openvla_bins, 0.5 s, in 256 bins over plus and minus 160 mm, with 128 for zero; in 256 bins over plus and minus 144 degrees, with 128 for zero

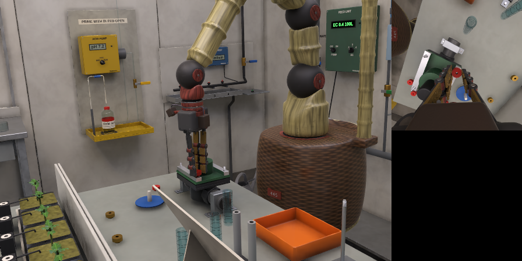R 2 111 1186, 6 97 23, -55 23 -80, 25. Camera 513, -5 -97 -23

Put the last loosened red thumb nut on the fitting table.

128 126 127 126 88 119 38
